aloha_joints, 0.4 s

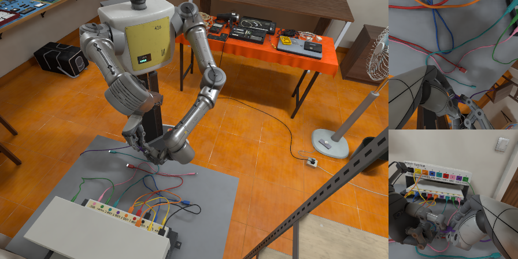R joints 92 27 -130 136 -128 104 39, 405 -255 111, 47 -3 -88, 30 -94 19, 2, tips 16 38 134, 19 63 135, 7 48 68, -11 46 60. L joints 74 0 -78 57 127 -79 77, 419 -245 107, -94 -34 0, -3 9 100, 0, tips 18 -43 122, 19 -62 123, 7 -49 68, -12 -47 60. Torso joints 771. Base. Camera 998 -435 923, -50 42 -76, 60 80 4
[1.286, -0.006, -1.365, 0.994, 2.219, -1.376, 1.343, 0.00, 0.018, -0.043, 0.122, 0.019, -0.062, 0.123, 0.007, -0.049, 0.068, -0.012, -0.047, 0.060, 1.611, 0.470, -2.267, 2.368, -2.234, 1.810, 0.674, 0.02, 0.016, 0.038, 0.134, 0.019, 0.063, 0.135, 0.007, 0.048, 0.068, -0.011, 0.046, 0.060, 0.771, 0.000, 0.000, 0.000]

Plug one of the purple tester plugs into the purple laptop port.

[1.285, -0.003, -1.365, 0.997, 2.220, -1.374, 1.345, 0.00, 0.022, -0.053, 0.118, 0.020, -0.052, 0.119, 0.007, -0.049, 0.068, -0.012, -0.047, 0.060, 1.611, 0.471, -2.268, 2.366, -2.234, 1.809, 0.674, 0.00, 0.021, 0.064, 0.123, 0.021, 0.041, 0.125, 0.007, 0.048, 0.068, -0.011, 0.046, 0.060, 0.771, 0.000, 0.000, 0.000]
